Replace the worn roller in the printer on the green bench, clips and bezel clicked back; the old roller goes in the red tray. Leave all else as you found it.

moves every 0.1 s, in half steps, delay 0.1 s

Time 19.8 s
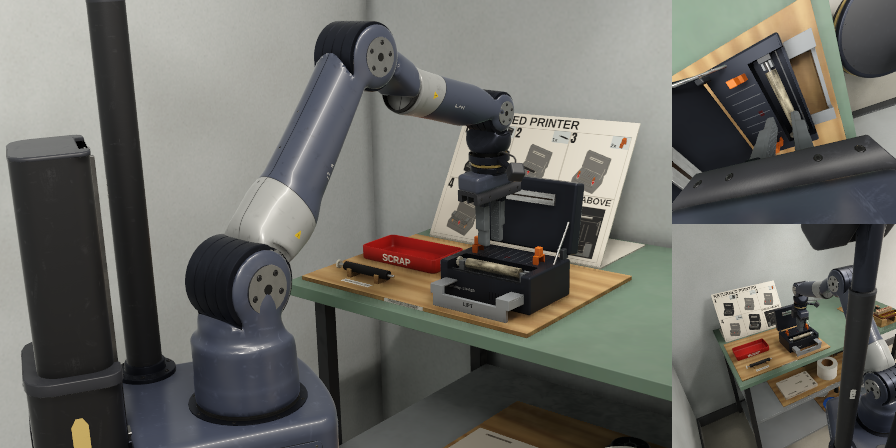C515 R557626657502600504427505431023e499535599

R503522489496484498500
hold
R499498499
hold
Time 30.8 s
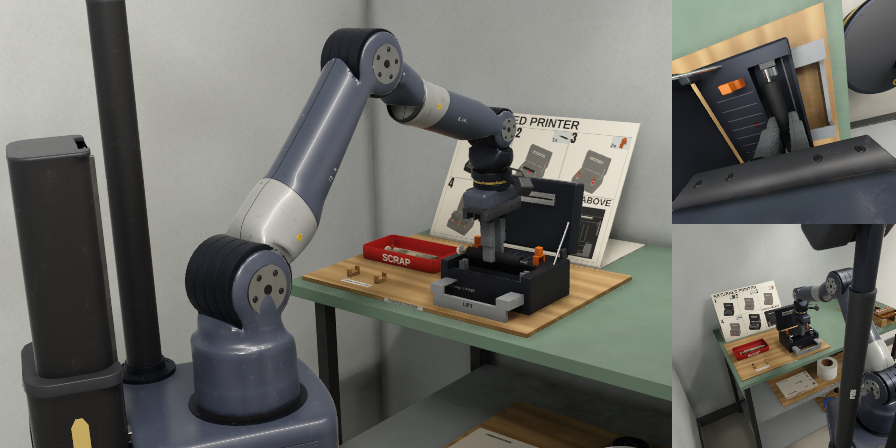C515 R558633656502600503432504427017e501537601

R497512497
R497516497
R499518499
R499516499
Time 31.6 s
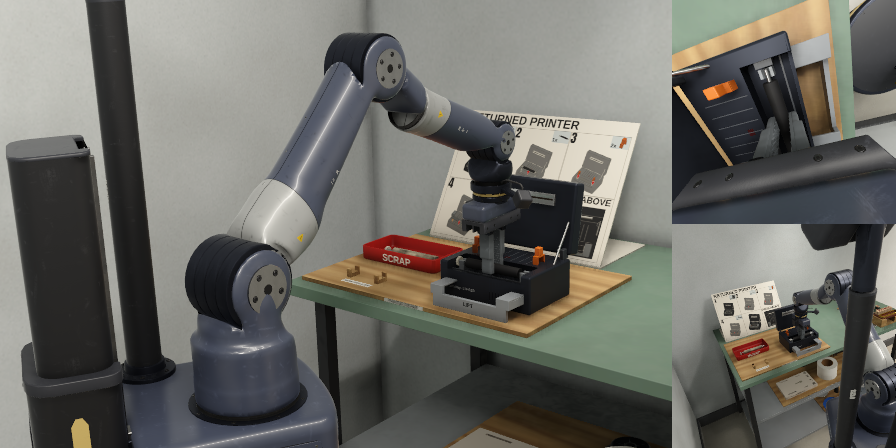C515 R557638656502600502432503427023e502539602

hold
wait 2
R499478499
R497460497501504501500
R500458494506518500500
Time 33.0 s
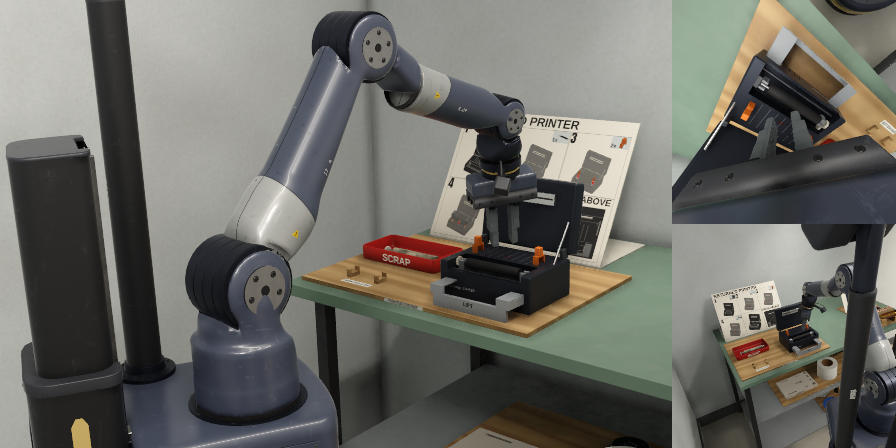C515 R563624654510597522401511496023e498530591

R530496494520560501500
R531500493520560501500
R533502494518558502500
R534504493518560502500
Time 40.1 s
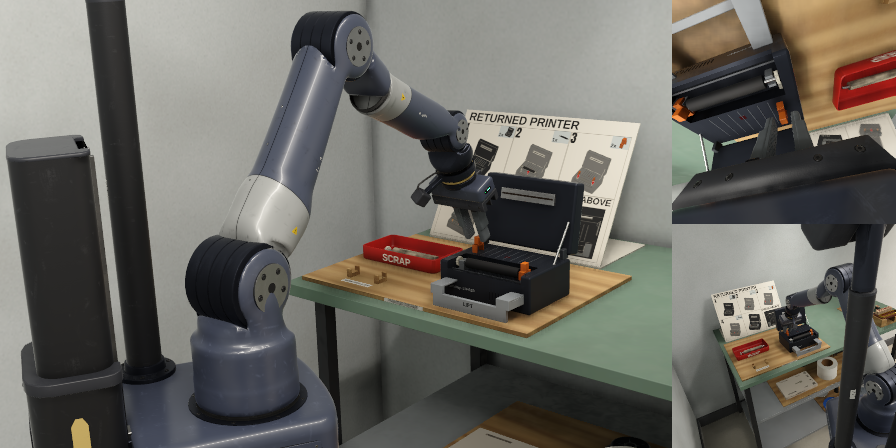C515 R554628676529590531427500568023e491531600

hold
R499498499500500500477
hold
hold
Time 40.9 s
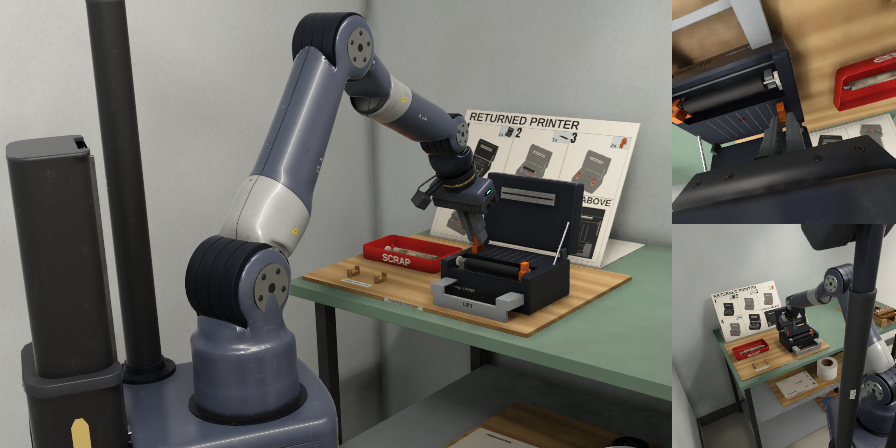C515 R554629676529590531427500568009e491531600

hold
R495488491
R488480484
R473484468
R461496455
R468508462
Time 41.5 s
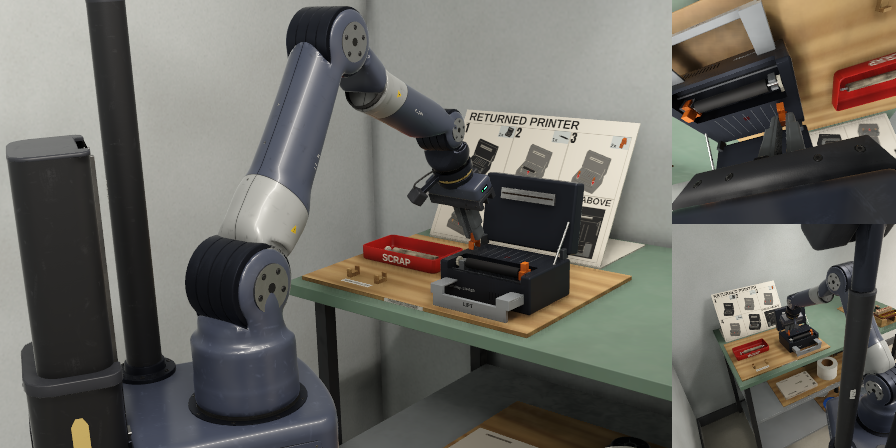C515 R550626671529590532427500569009e487526595

R482516481
R493512493
hold
hold
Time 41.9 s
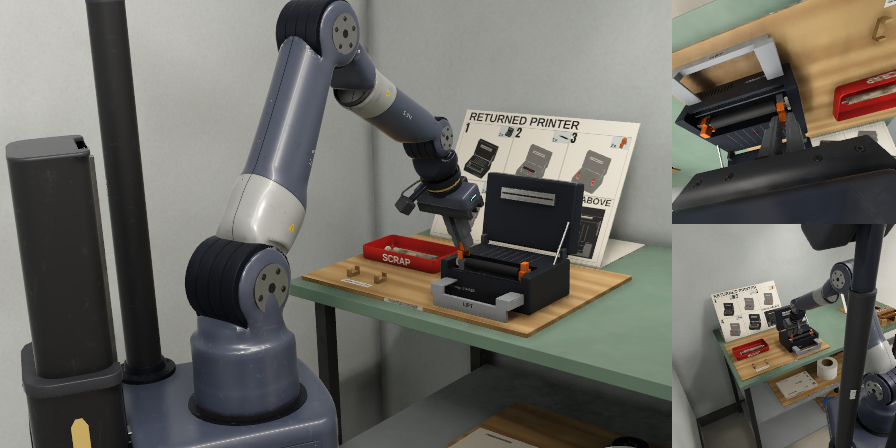C515 R546628668529590532427500568009e486526595

R499502499
R500504500
R500510497
R500514497
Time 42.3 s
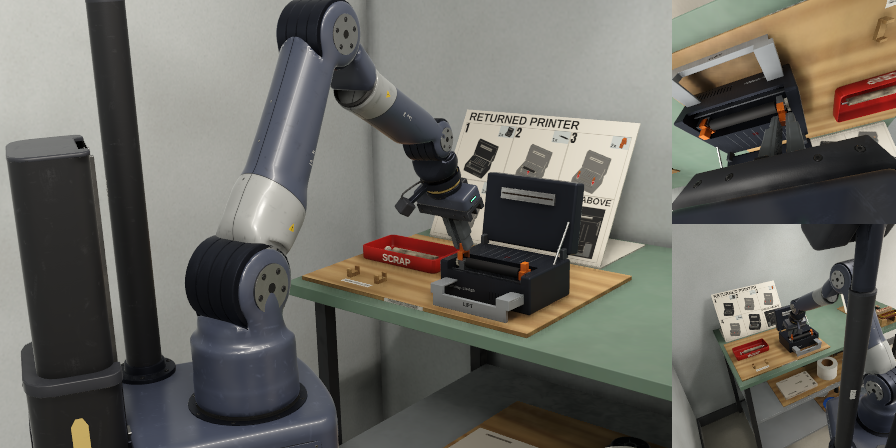C515 R546629668529590532427500568009e487526595

R500518497
R499520499
R499520499
R499528499
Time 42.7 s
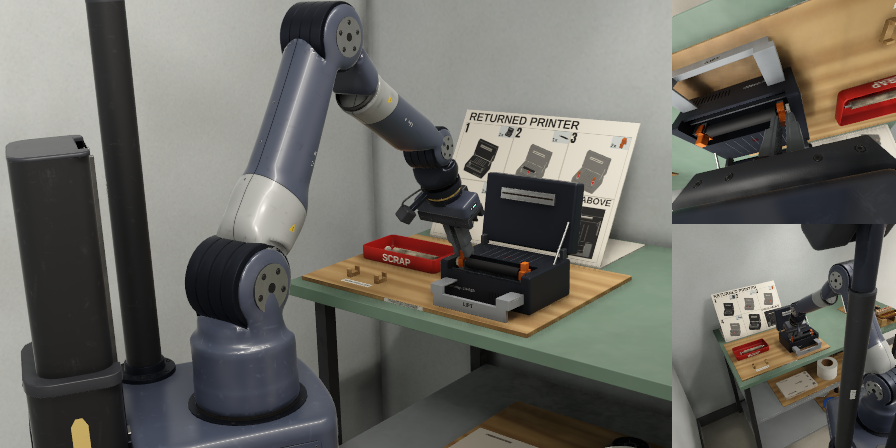C515 R546632668530590532427500568009e487527596

R500530497
R500526497
R500512497496500501500
R500498497
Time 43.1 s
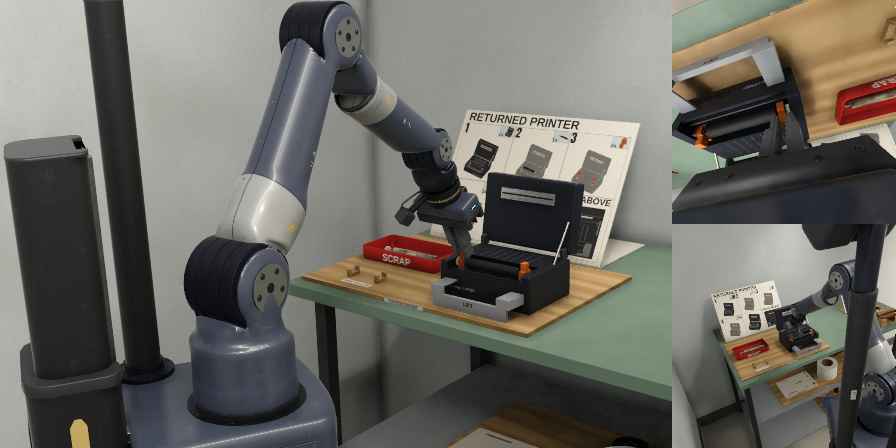C515 R546632668530589533427500568009e487527596

R500496497
hold
R500494497
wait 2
R500494497500500500514
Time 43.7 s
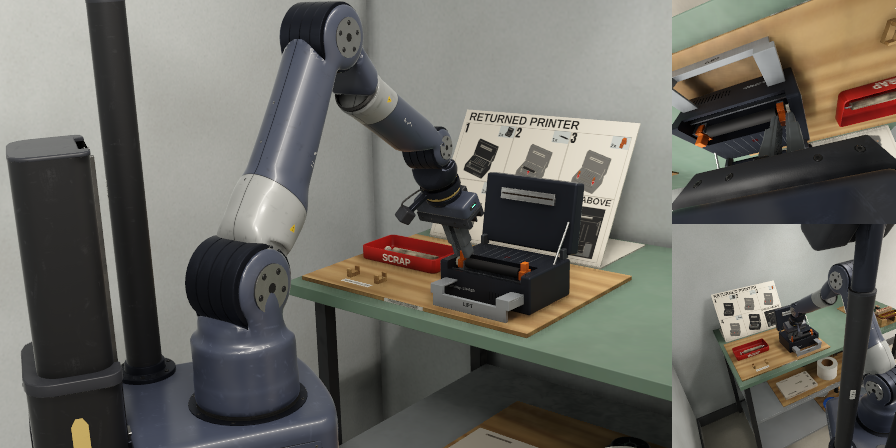C515 R546632668530590531427501568009e487527596

hold
hold
hold
R495490491500496500500
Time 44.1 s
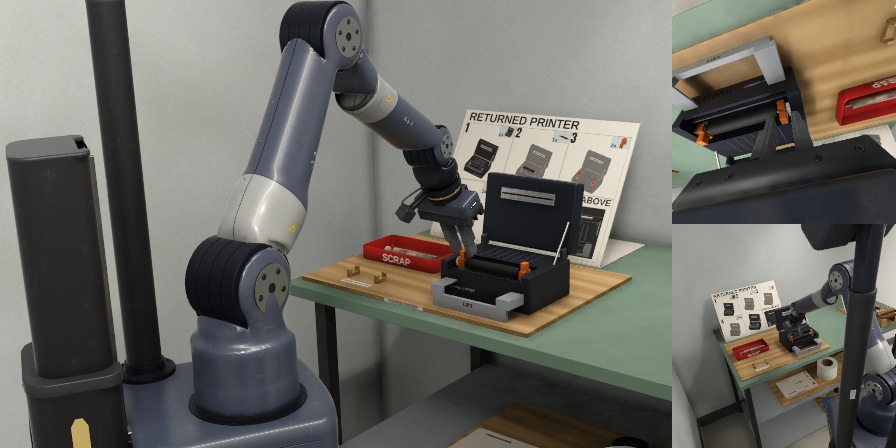C515 R546632668530590531427501568023e487527596

R489472483499492501500
R488468470493476501494
R492482459486454499500
R496494455480440499500
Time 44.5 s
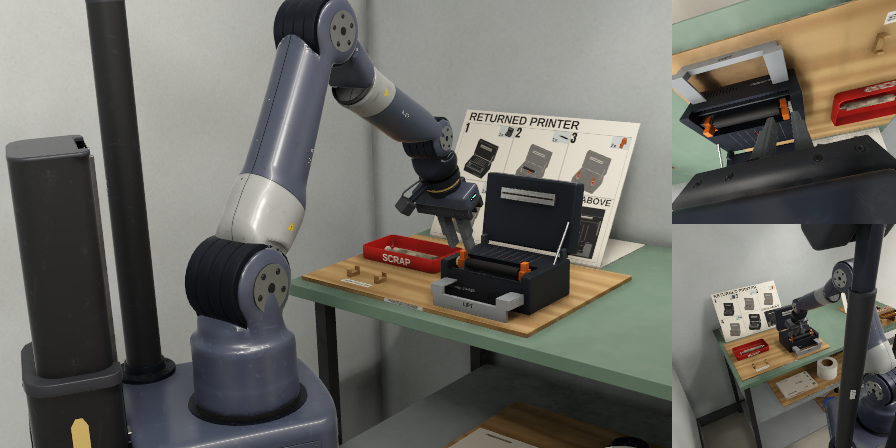C515 R545627663525592531418503557018e485524591

R498496453480436499500
R499496452480434499500
R499498452480436499500
R500502453477434499500
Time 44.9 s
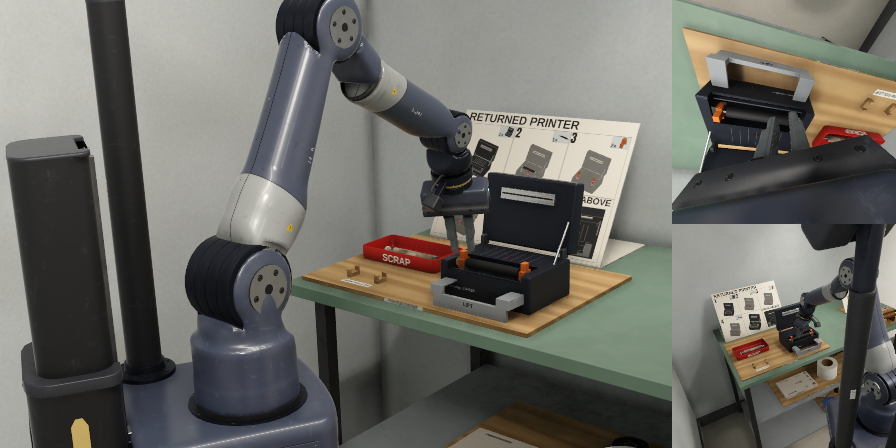C515 R544627653512596526401509511017e488523587

R500508459479434498500
R500518465480436499500
R500528470479436501500
R502540479479436498500
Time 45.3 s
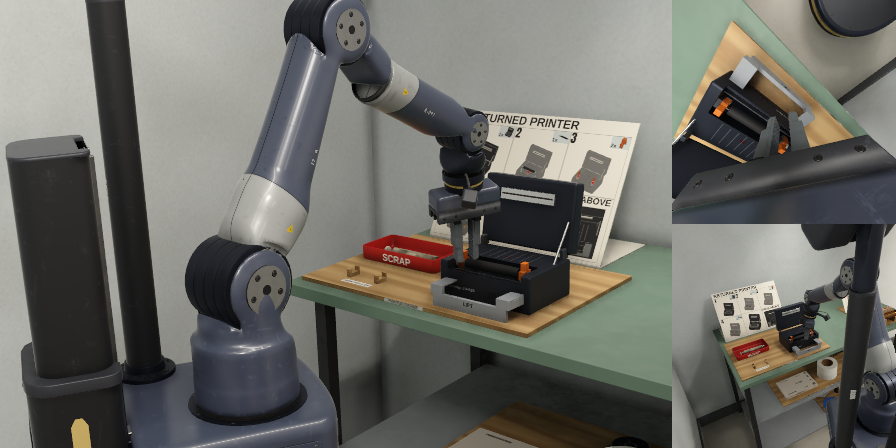C515 R544630645502599513408507461017e491525589

R502550487479436498500
R502542496486452499500
R500520497494478500500
hold
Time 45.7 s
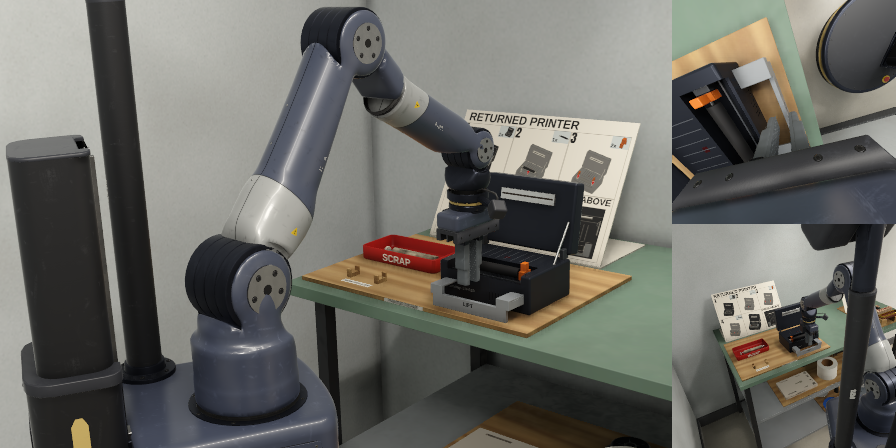C515 R545639643500600500431500427017e495530594

R499498499500500500500
R499498499
hold
R500504497
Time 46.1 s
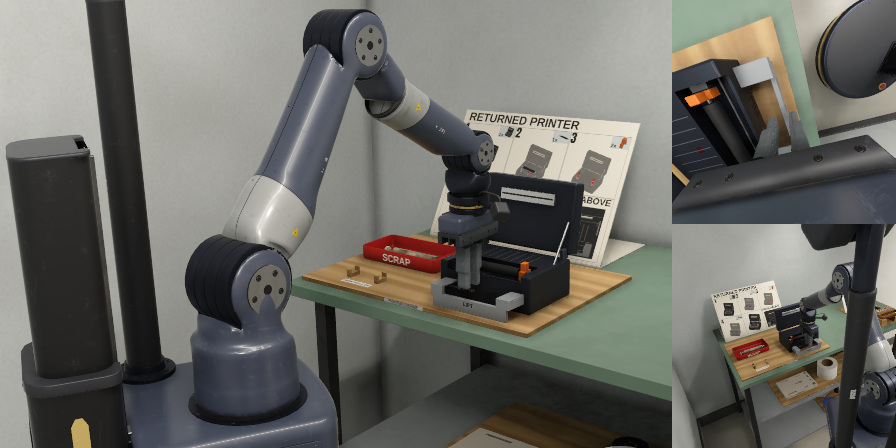C515 R545639643500600500432500427017e495530594

R500514497499500501500
R500520497
R500522500497500503500
R500522500
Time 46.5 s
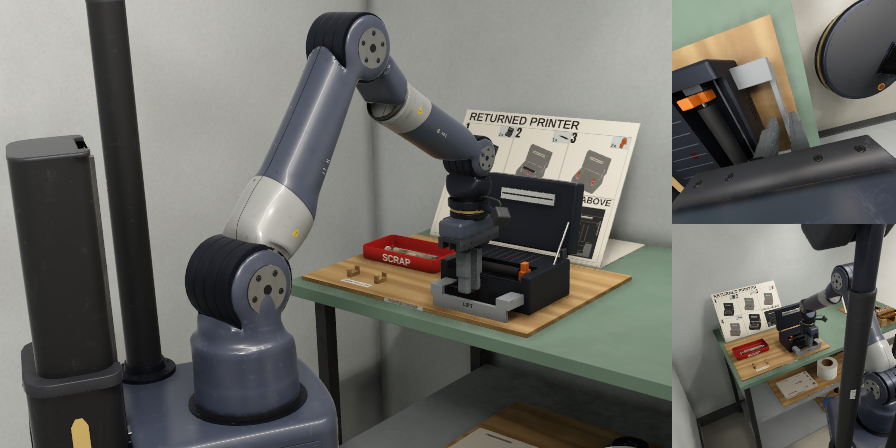C515 R545643642499600499432499427017e497532596

R500524497
R499518496
hold
hold
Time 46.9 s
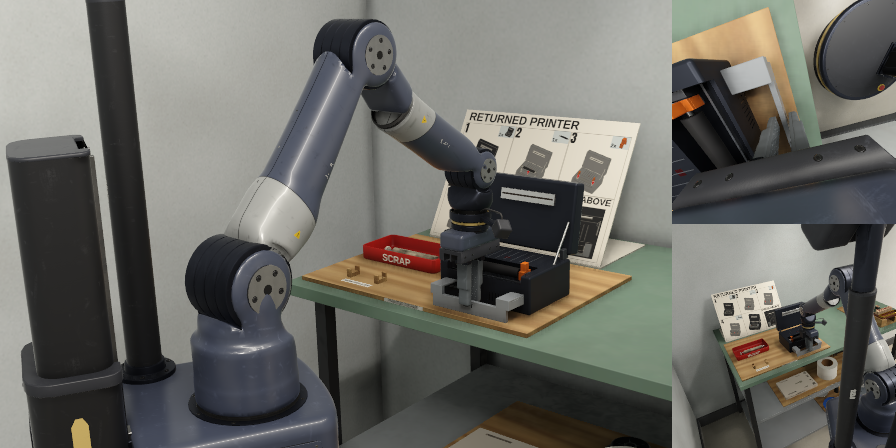C515 R545647642498600498432498427017e499534598

R499498499500500500483
hold
hold
hold
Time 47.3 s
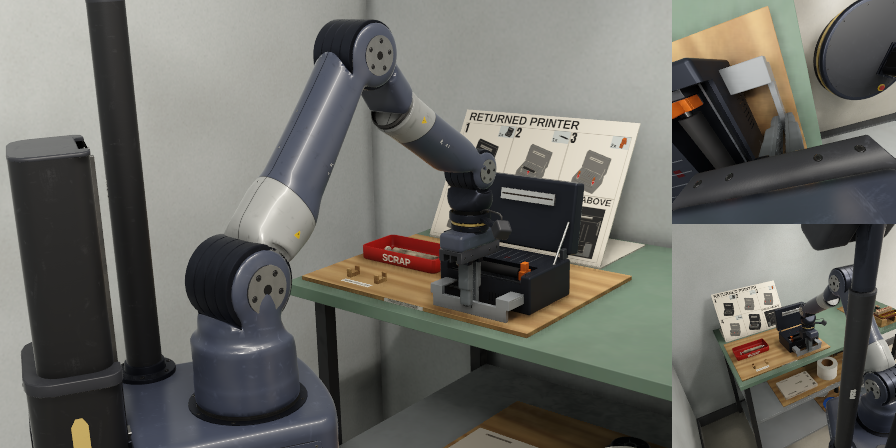C515 R545647642498600498432497427007e499534598

hold
hold
R497486494503500497500
R495470491504500496500
R493446493
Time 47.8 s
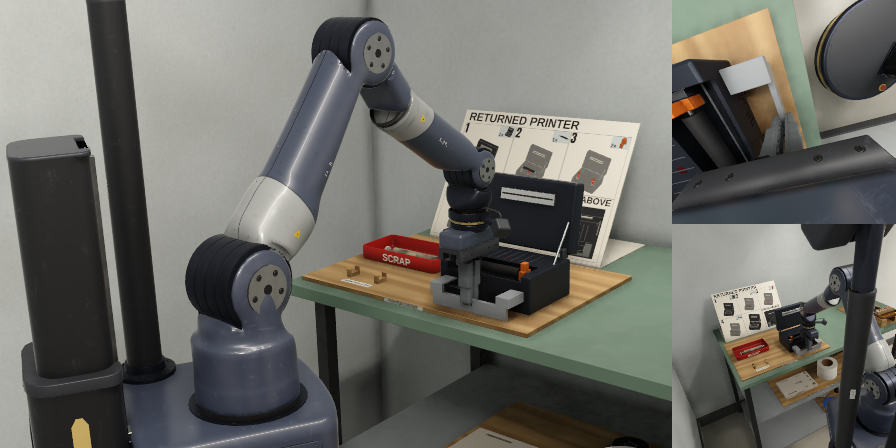C515 R544644642500600500432500427006e497532596

R496426498
R505418509
R518426519
R535454538
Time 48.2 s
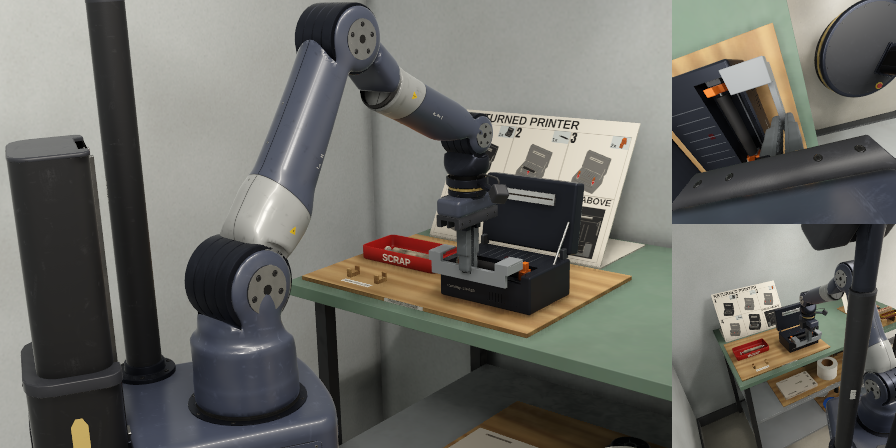C515 R546628644500600500432500427006e493527592

R545486548
R535508538
R516518515
R504512502
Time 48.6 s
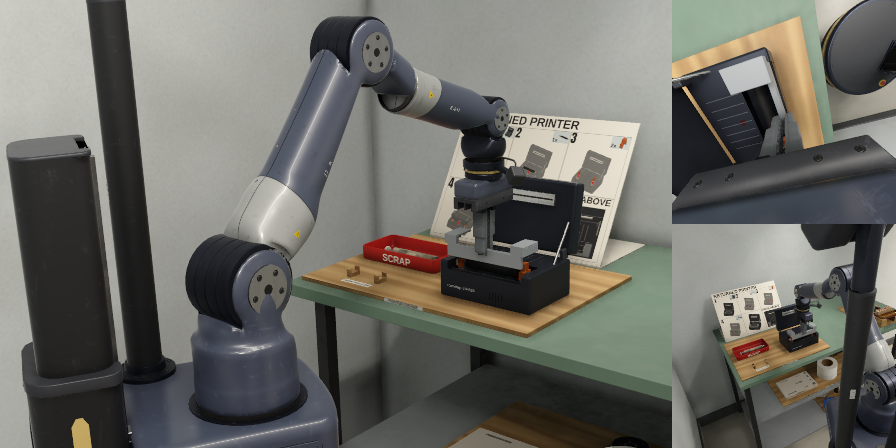C515 R553628652500600499432499427006e498533598

R500502500
R499498499
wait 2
R500498497
R500500497
R500506497501500499500
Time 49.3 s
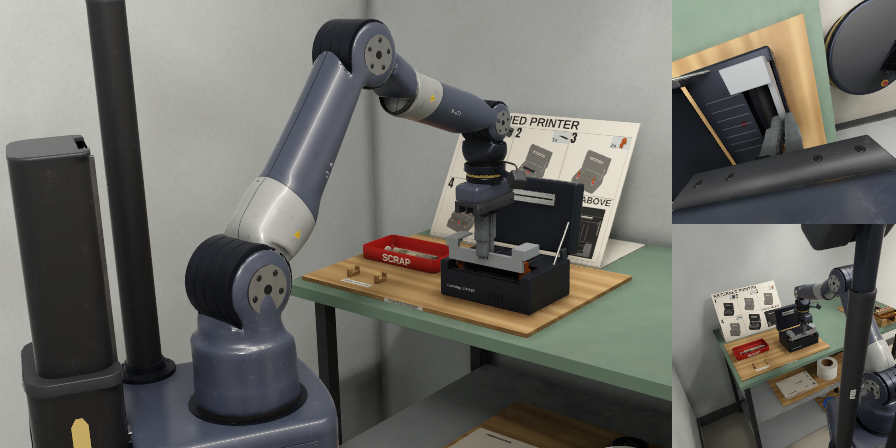C515 R554629652500600500432500427006e498534598

R500512497
R499514496
R500514497
R499514499
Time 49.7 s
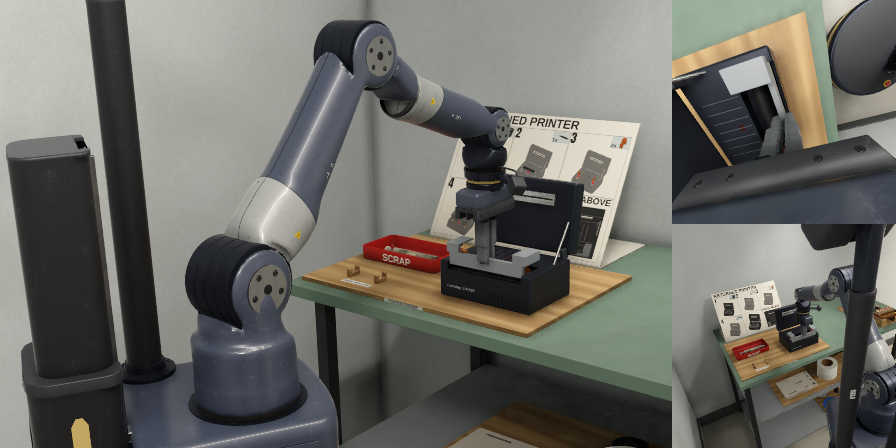C515 R554632652501600500432501427006e499534599

R499516499
R497516497
R500516497
R500520497
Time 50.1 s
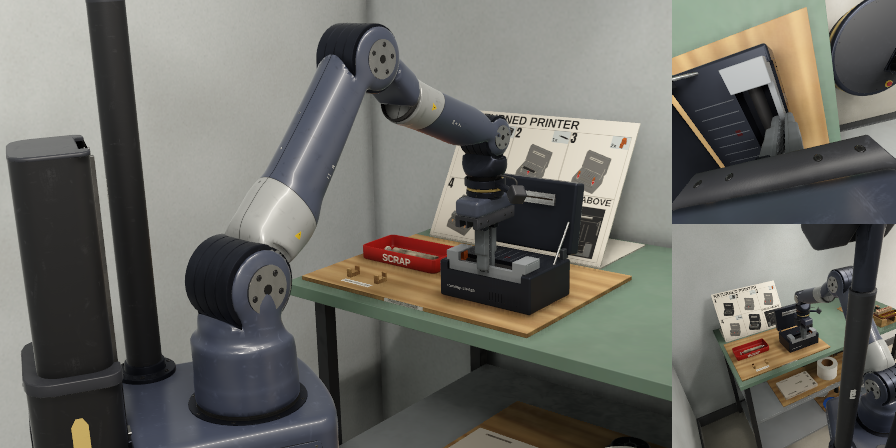C515 R554635652501600500432501427006e500535599

R500526497
hold
hold
R500510497
R500496497
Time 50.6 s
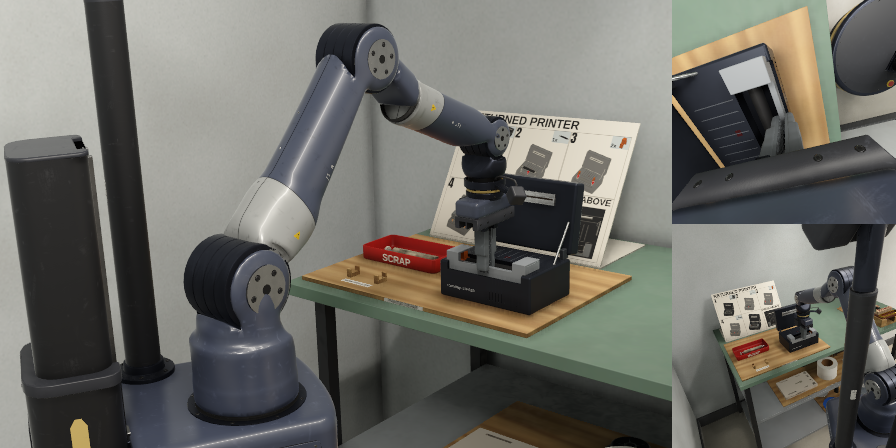C515 R554635652501600501432501427006e500535599

R500494497
R500492497
hold
hold
R500494497500500500510
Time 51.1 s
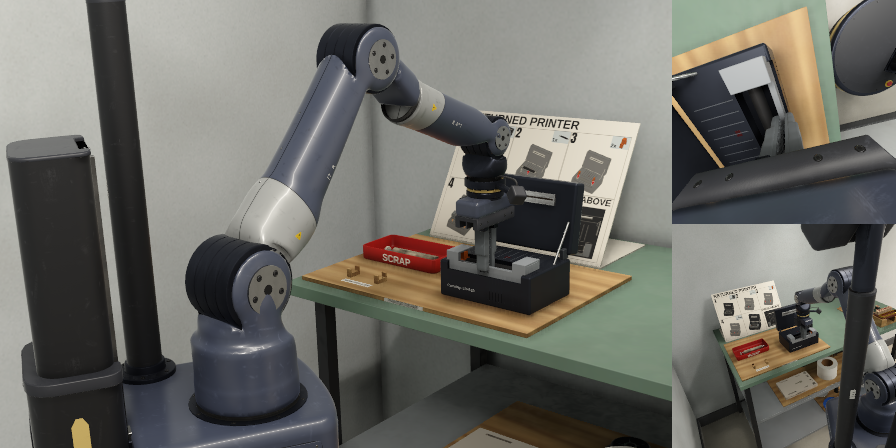C515 R554635652500600500432500427006e500535599

R500494497500500500505
hold
hold
hold
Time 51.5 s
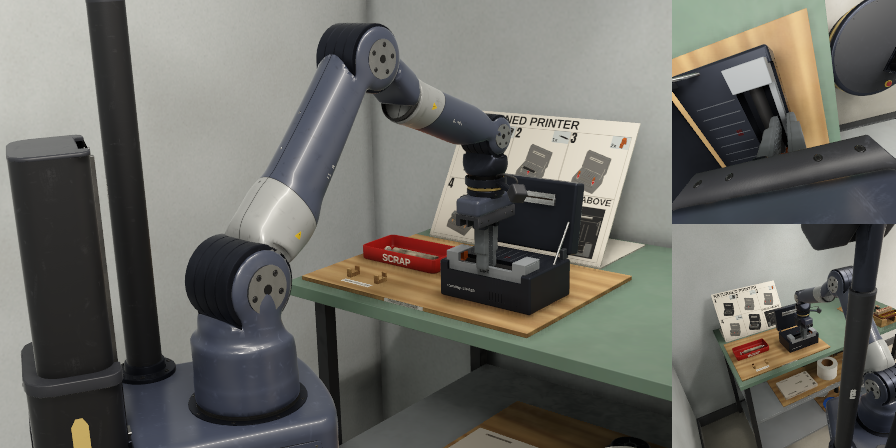C515 R554634652500600500432500427011e500535599

hold
R497486497
R496462496
R488450487506500495540
